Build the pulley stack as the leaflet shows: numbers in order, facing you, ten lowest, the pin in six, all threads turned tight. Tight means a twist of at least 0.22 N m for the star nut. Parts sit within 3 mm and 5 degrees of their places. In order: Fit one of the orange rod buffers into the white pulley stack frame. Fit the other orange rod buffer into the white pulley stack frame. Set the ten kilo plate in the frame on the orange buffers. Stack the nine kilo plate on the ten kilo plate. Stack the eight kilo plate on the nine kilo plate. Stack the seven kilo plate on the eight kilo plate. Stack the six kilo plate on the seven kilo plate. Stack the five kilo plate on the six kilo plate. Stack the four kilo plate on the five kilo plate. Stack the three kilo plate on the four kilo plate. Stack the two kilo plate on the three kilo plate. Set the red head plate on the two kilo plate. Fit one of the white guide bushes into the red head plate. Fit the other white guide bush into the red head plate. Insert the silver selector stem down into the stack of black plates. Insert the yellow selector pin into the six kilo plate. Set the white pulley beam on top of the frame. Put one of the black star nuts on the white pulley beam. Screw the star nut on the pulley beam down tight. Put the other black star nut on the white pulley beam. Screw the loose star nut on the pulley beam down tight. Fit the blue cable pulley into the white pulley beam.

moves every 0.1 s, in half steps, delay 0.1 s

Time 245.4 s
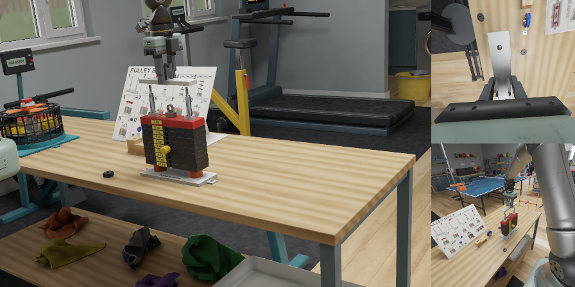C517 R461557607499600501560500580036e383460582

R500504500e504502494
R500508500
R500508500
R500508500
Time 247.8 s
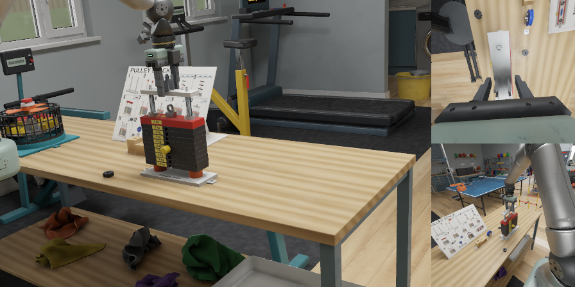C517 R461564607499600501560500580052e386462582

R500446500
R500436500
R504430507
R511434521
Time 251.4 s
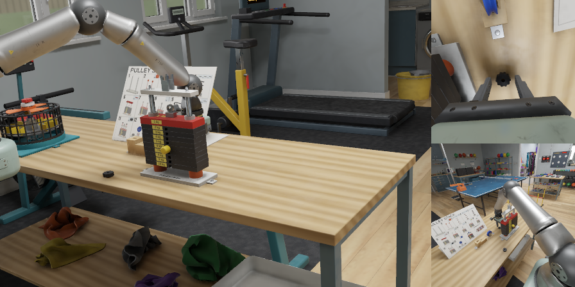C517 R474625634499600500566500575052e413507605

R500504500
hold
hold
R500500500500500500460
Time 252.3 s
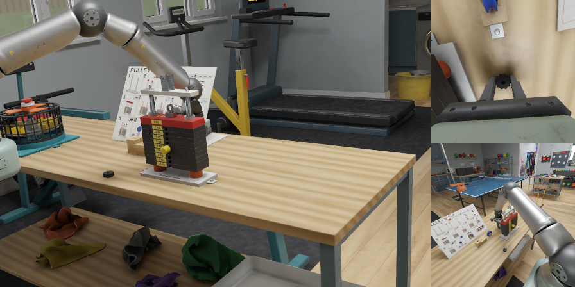C517 R474626634500600500566500575032e413508605

R500468500e494476492
R500462500e492474493
R500468500e493478495
R502480499
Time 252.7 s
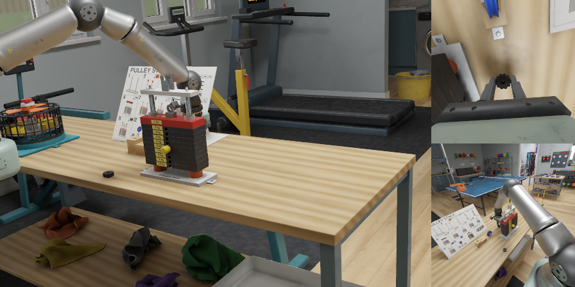C517 R474619634500600500566500575032e412503604

hold
R500500500
hold
R500498500500498500500
R503488501500492500500
R504474500500484500500
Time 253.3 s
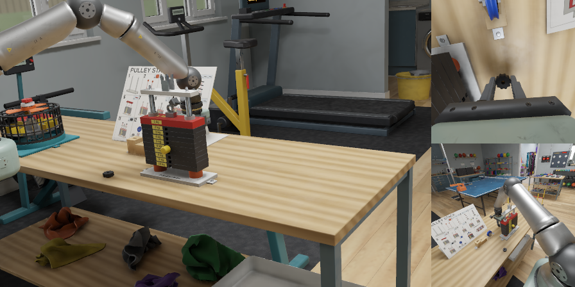C517 R474618634500600500566500575032e412502604

R507464501500470500500
R510460502500456500500
R512462501500446500500
R512462501500440500500
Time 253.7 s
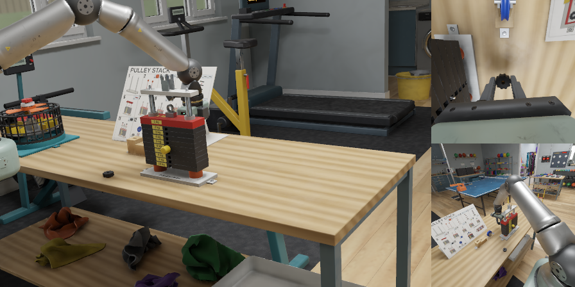C517 R476610634500600500543500590032e411498600

R512462501500440500500
R512462501500440500500
R513462498500438500500
R513460498500438500500
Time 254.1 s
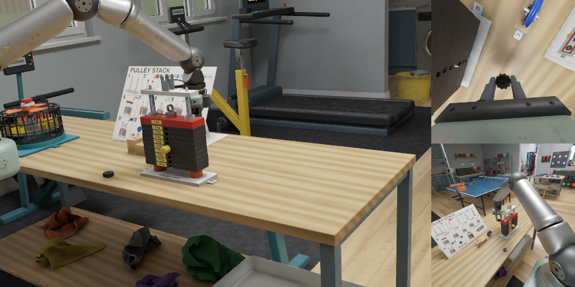C517 R479602634500600500498500600032e412496595

R514458497500438500500
R513458496500438500500
R513460494500438500500
R511458495500438500500
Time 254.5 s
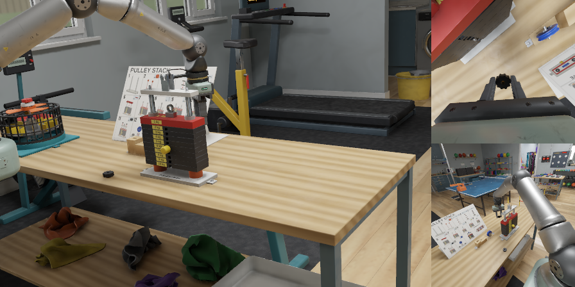C517 R481594633500600500457500590032e412494592

R509458491500438500500e503492474
R508456489500438500500e504492471
R509456487500440500500
R508458485500440500500
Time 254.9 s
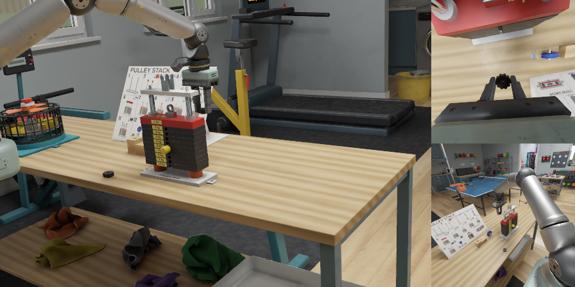C517 R484583631500600500417500556032e413492585

R504460482500438500500
R504458480500438500500
R503458479500438500500
R500460478500438500500
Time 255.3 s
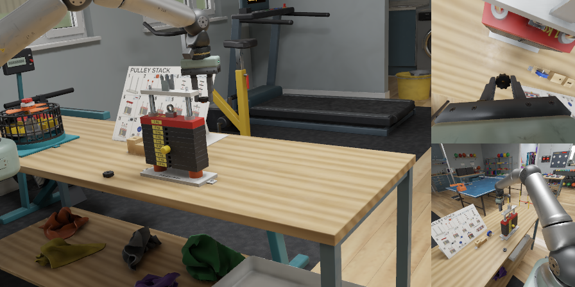C517 R485575628500600500402500518032e412489581

R498464474498438501500
R495464471500438500500
R494464470500438500500
R492466466500438500500
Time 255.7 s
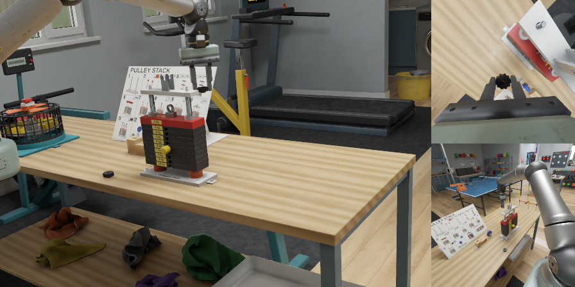C517 R484567622500600500404500471032e411485575

R492470466500438500500
R489472465500438500500
R487472466500438500500e490484458
R487474466500438500500
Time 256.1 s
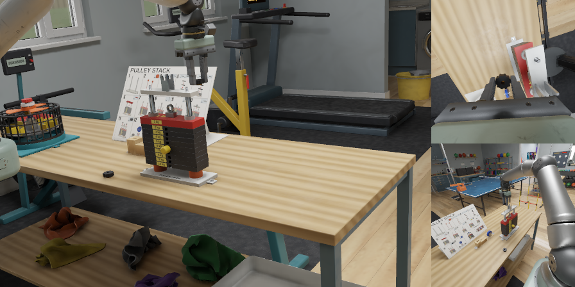C517 R482559614500600500432500427032e407480565

R488480463500438500500
R487482466500438500500
R487484466500438500500
R487488466500440500500
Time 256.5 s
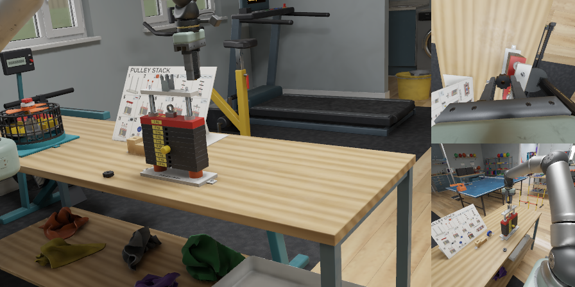C517 R479555606501600500473500404032e404477557

R487492469500442500500
R487496469500444500500
R488502472500454500500
R491508478500464500500
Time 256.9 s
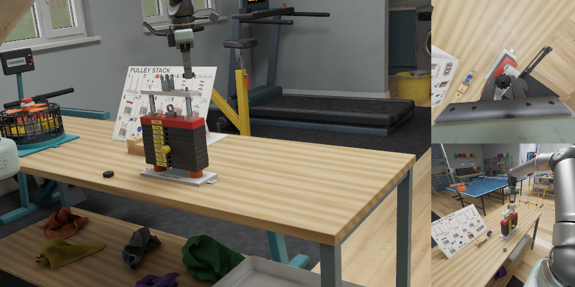C517 R477553600501600500512500401032e402475551

R494516487500478500500
R496518493498490501500
R498512496498496501500
R500504500500498500500
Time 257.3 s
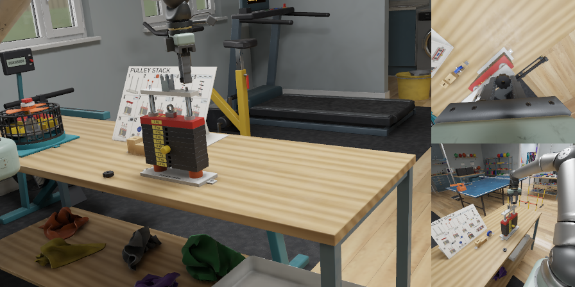C517 R475556596501600500530500405032e402476548

hold
hold
R500502500
R500506500
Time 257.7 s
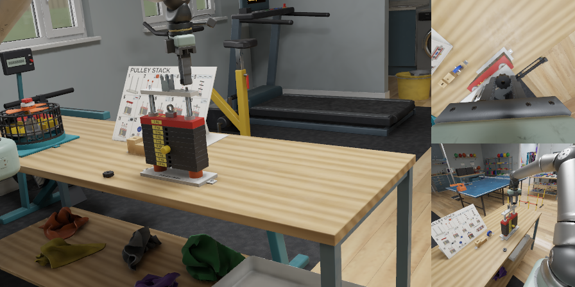C517 R475557596501600500531500405032e402476547

R500510500
R500512500
R500512500e505510493
R500512500e505510493
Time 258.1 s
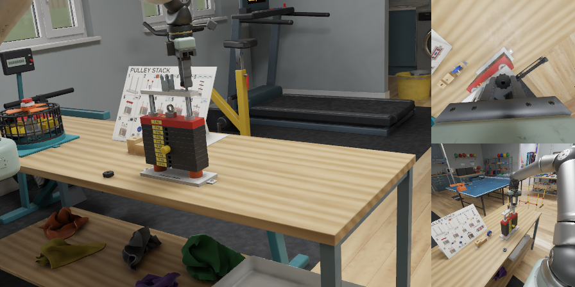C517 R475559596501600500531500405032e403477547

R500510500e503504496
R500500500
hold
hold
hold
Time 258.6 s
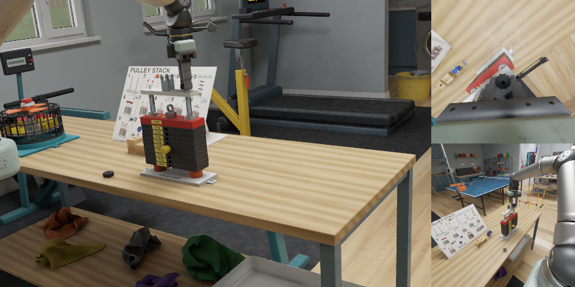C517 R475560596501600500531500405032e403478546

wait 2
R502500499500526500500
R502500499500556500500
R502502499500584500500
R502502499500604500500
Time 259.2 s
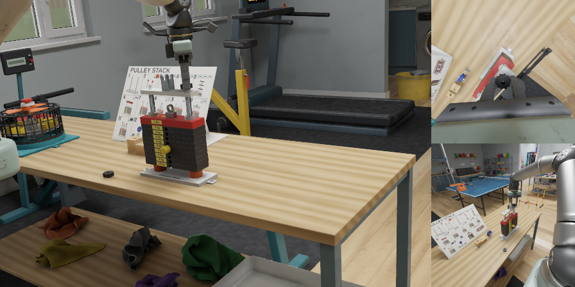C517 R475560596500600500503500400032e403476548

R501502497500614500500
R501502497500616500500
R501502497500616500500e490488525
R499502498500616500500
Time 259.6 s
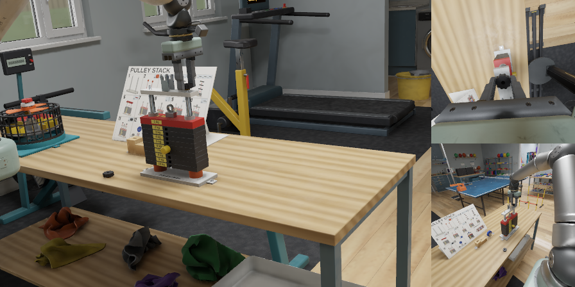C517 R475560596500600500419500441032e400472556

R499502498500614500500
R499502498500614500500
R499502498502616499500
R499502498500616500500
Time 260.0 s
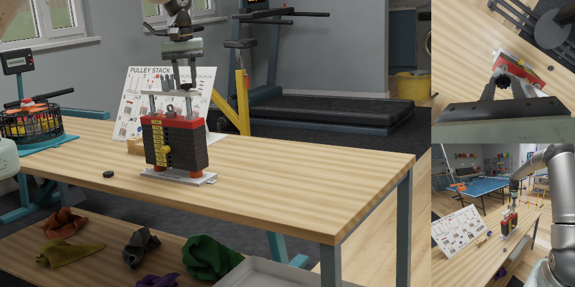C517 R475560596500600500401500513032e398470561

R499502498500614500500
R499502498500614500500e492494524
R500502500500616500500
R500502500500616500500
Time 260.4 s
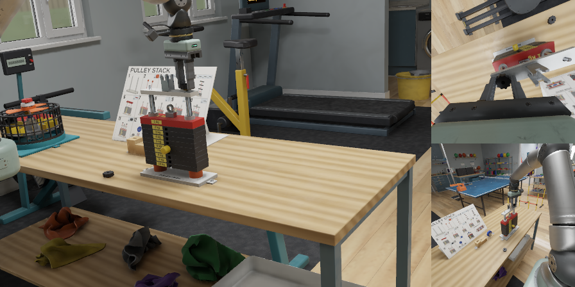C517 R475560596500600500446500584032e396468567

R500500500500614500500
R500500500500614500500
R500502500500614500500
R500502500500614500500e498500523
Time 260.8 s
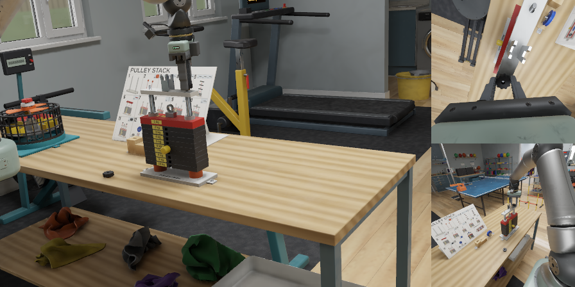C517 R475560596500600500530500595032e394467574

R500502500500616500500
R500502500500616500500
R500502500500614500500
R502502499500614500500
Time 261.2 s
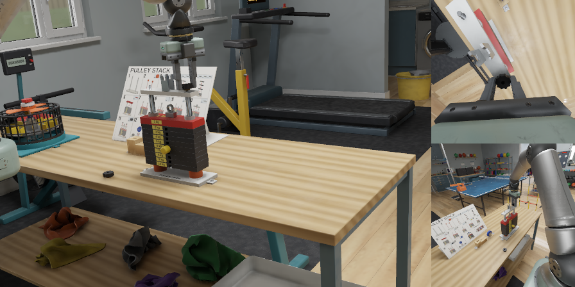C517 R475560596500600500596500528032e393467581

R502502499500614500500
R502502499500612500500
R502500499500594500500e497502517
R502500499500568500500
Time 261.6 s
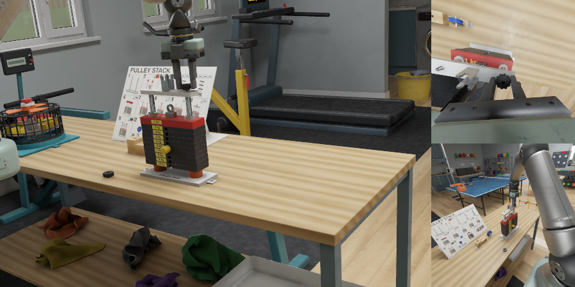C517 R475560596500600500590500457032e392468586

R502500499500538500500
hold
hold
R502500499500498500514
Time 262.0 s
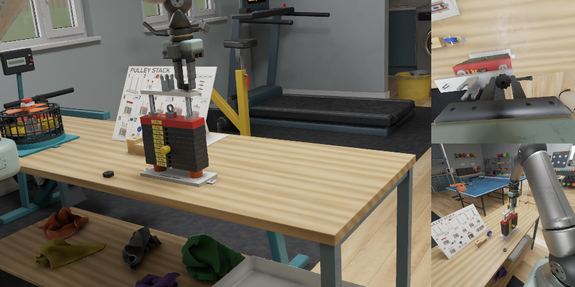C517 R475560596500600500577500436032e392468588

hold
hold
hold
R500500500500496500500
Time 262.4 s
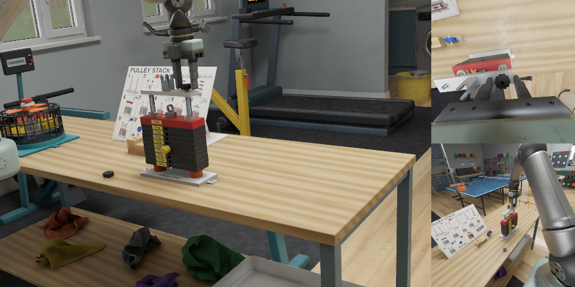C517 R475560596500600500577500437046e392468588

R500500500500474500500
R501500502500446500500
R498500501500418500500
R500500500500396500500
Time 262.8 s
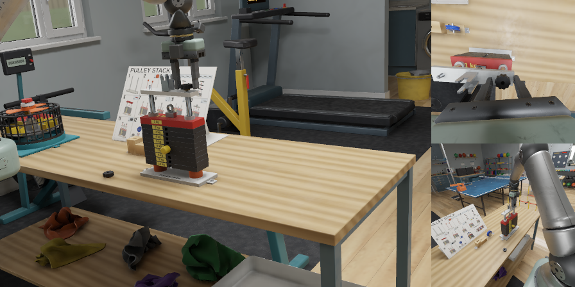C517 R475560596500600500592500461046e392468587

R500500500500388500500
R500500500500386500500
R498500501500386500500
R500500500500386500500e507500465
